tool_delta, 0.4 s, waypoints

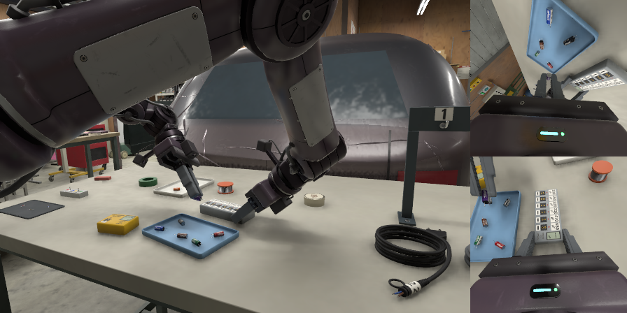R 15 255 646, -59 67 45, 60 0 80, 55. L -93 192 611, 44 71 -55, 34 43 84, 9. Camera 275, -1 19 98, 100 3 0

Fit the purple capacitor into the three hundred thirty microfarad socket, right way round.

R499500501500500500490 L486515491493493419491
